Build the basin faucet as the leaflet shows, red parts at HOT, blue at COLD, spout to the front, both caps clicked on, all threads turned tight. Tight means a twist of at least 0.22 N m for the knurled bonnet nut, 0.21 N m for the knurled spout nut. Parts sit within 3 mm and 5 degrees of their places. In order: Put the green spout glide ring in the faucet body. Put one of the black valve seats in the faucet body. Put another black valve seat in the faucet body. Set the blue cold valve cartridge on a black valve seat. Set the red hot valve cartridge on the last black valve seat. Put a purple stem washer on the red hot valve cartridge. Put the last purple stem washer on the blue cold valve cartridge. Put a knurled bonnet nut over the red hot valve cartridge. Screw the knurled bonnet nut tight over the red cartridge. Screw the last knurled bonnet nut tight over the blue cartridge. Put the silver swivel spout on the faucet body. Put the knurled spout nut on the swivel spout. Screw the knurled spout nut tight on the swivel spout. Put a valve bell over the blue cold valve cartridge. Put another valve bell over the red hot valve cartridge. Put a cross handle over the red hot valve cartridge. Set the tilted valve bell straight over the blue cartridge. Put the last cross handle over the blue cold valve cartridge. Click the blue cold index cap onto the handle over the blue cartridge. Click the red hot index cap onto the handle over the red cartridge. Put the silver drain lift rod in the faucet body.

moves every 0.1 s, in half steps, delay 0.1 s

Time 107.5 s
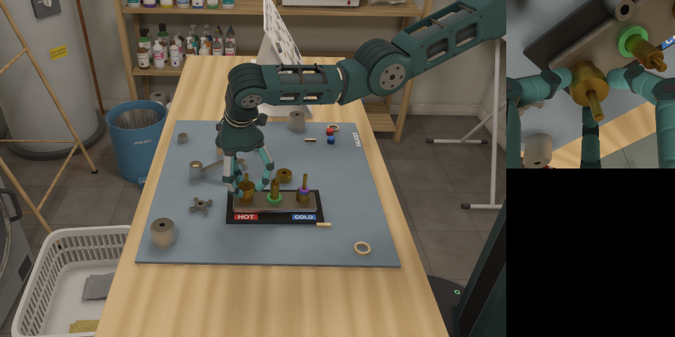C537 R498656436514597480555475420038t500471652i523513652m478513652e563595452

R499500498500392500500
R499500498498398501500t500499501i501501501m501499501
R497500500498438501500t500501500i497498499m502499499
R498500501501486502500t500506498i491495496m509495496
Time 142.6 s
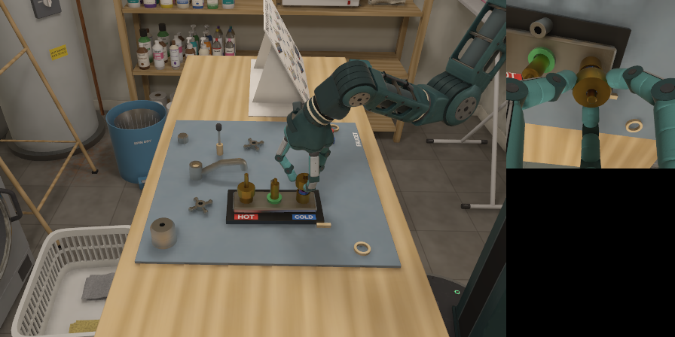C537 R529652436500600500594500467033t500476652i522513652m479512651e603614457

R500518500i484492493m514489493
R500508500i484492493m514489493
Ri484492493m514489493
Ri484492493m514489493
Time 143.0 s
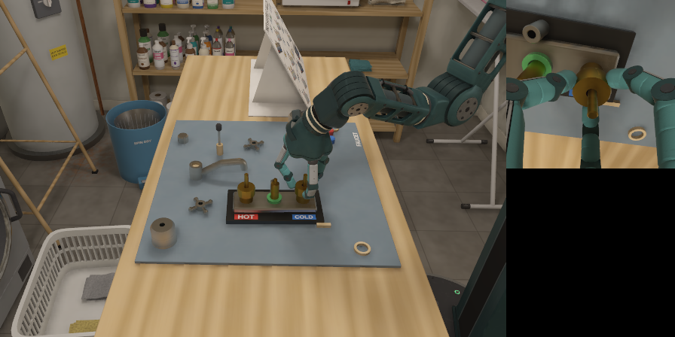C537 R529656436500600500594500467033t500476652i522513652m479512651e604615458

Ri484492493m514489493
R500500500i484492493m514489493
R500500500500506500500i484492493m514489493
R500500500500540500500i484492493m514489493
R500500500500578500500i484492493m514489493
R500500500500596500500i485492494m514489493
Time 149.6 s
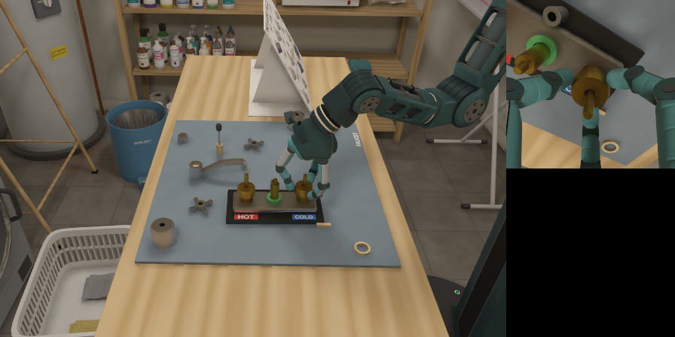C537 R529656437492600500599508509038t500472652i523513651m476514652e610618462

R500502500500542500500t500511496i486492494m515492493
R502502499500586500500i488493495
R500500497500604500500t500506498i492495497m510494496
R499500498500608500500t500508497i490494496m512493495
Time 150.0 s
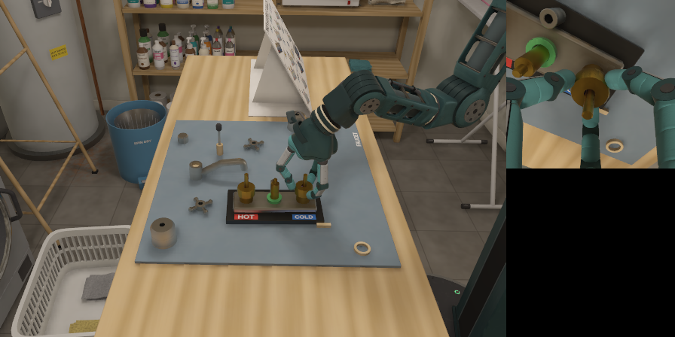C537 R529656437492600501599508486034t500474651i521512651m478513652e609617460

R499500498501610502500t500509497i489493495m513492494
R499500498503610500500t500510496i487492494m515491493
R499500498500608500500
R497500500500600500500t500508497i490494496m511493495
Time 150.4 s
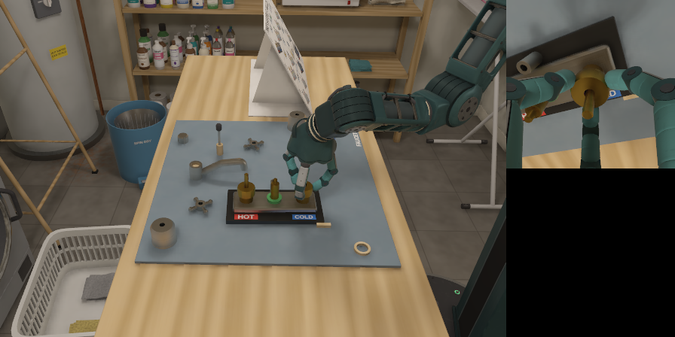C537 R529656436495600508556509418033t500475651i521512651m478513652e598610451

R498498501500562500500t500502499i497498499m504498499
R498498501500514500500t500499500i501500500m499500500
R500500500500458500500t500498500
R500500500500414500500t500499500
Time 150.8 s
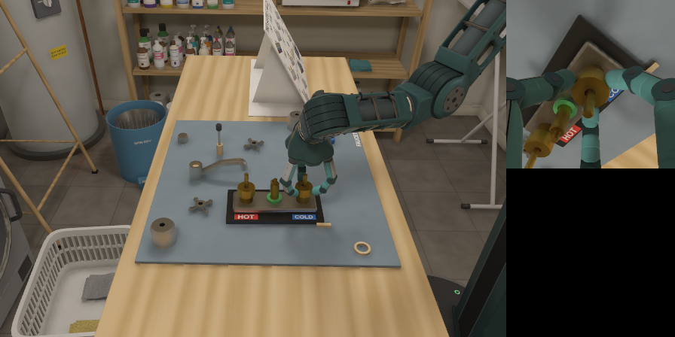C537 R529656436499600509514509401035t500474651i522513651m477513652e590604446

R501500502500394500500
R503500503500392500500
R503500503500392500500
R501500502500392500500
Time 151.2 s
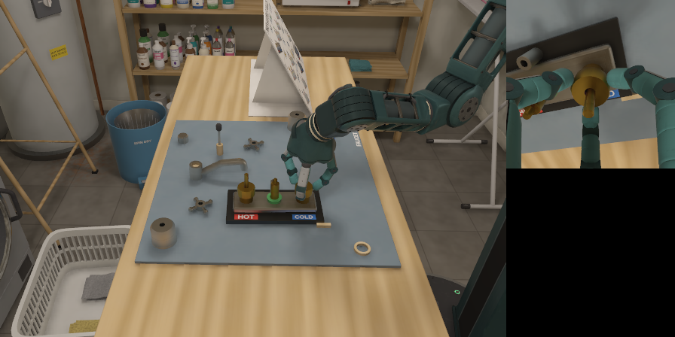C537 R529656436493600505582509443037t500473651i523513651m477513652e605615456

R500502503500392500500
R500500503500400500500t500497501i502501501m499500500
R498498501498438501500t500502499i496498499m505497498
R500500500498486501500t500508498i490494496m512493496
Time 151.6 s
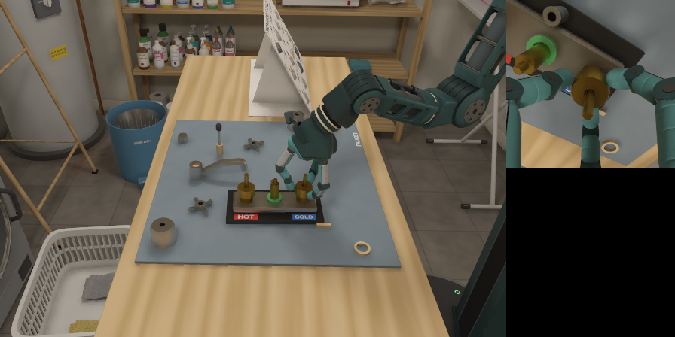C537 R529656437492600500599508509038t500472651i523513652m477514652e610618462

R500502500500542500500t500512496i484491493m517490493
R500502500502586499500
R500502497500604500500t500507497i489494495m513493494
R499500498500608500500t500508497i488493495m514492494
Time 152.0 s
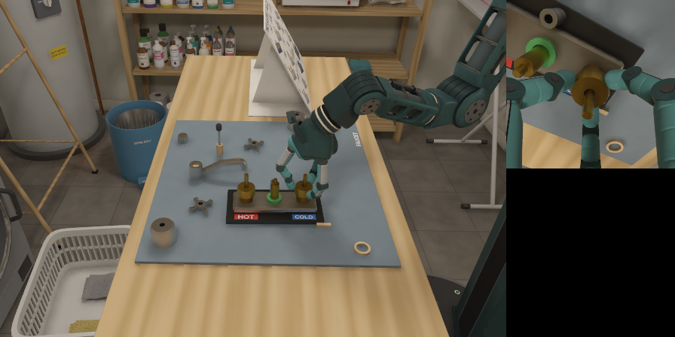C537 R529656437492600502599508485033t500475651i521512651m478513652e609617460

R499500498500608500500t500509496i487493494m515491493
R499500498501608502500
R499500498501608502500t500509497
R497500500500602500500
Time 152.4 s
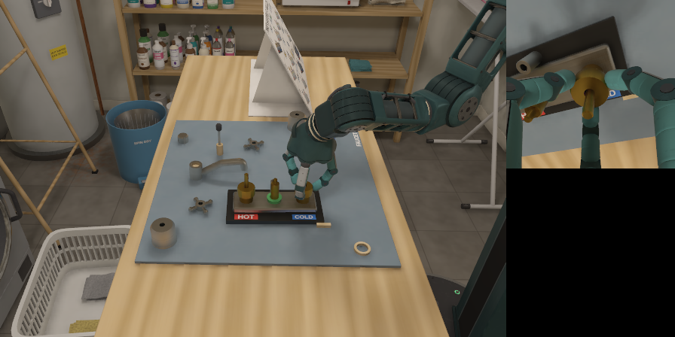C537 R529656436495600507557509418033t500475651i521512651m478513652e599611451

R498500501502564499500
hold
hold
Rt500507497i489494495m513493494
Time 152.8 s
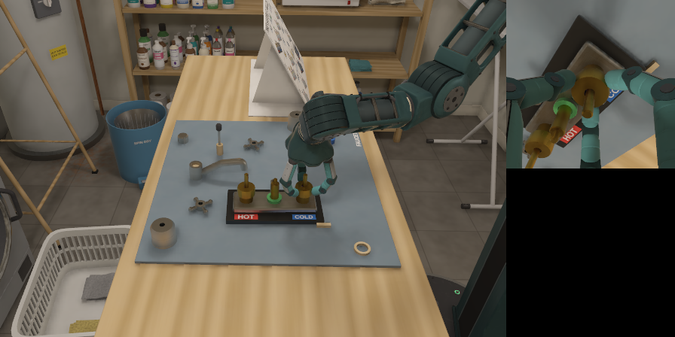C537 R529656436499600510512510401033t500475651i521512651m478513652e589603446

Rt500504499i494497498m508496497
Rt500501499i498499499m503498499
R500500500500494500500t500499500i501500500m499500500
R500500500499456498500t500499500
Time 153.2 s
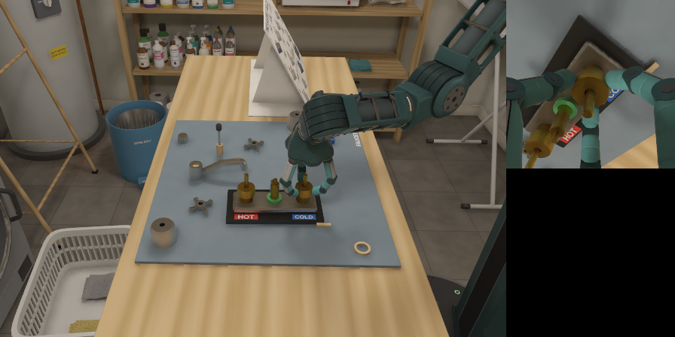C537 R529656436499600510513510401035t500474651i522513651m477513652e589603446

R500500500499414498500
R501500502498394501500
R503500503498392501500
R503500503500392500500
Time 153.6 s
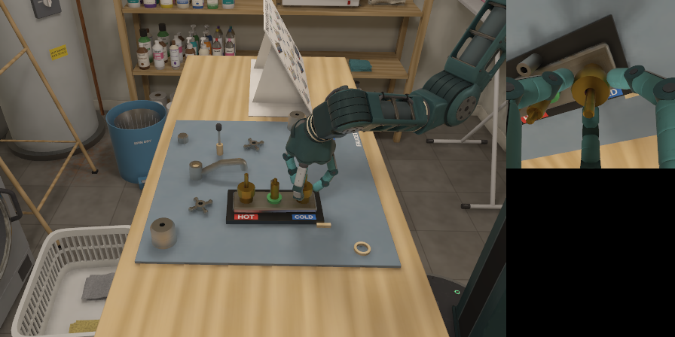C537 R529656436494600506569508428037t500473651i523513652m477513652e599611451

R501500502500392500500
R500502503500392500500
R500500503498400501500t500498501i502501501m499500501
R498498501500438503500t500503499i495497499m505497498
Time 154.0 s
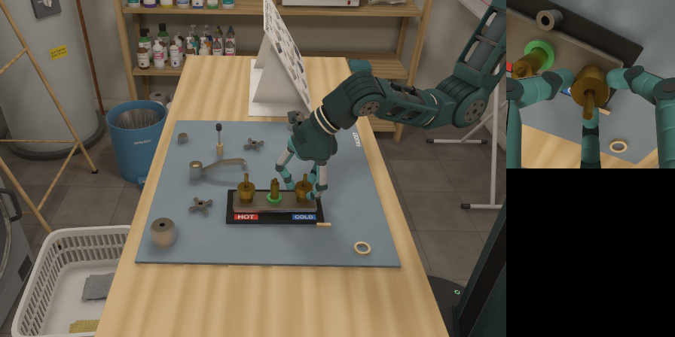C537 R529656437492600501600508500037t500473651i523513651m477513652e609617461

R500500500501486502500t500508497i489494496m512493495
R502502499499542498500t500512495i485491493m517490492
R500502497499586498500t500510496
R500500497500604500500m515491493
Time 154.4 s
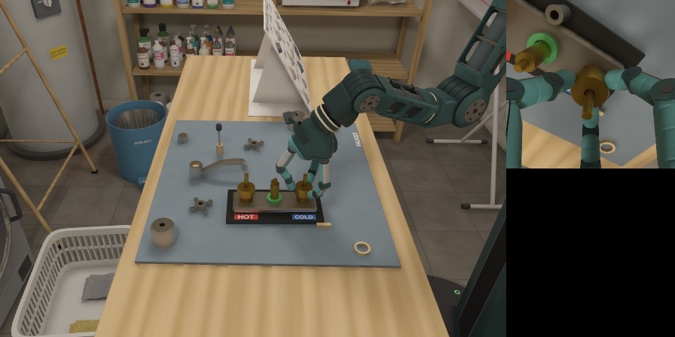C537 R529656437492600500600508495033t500475651i521512651m478513652e611618462

R499500498501608502500t500509497
R499500498501610502500
R499500498502610499500
R497500500502608499500
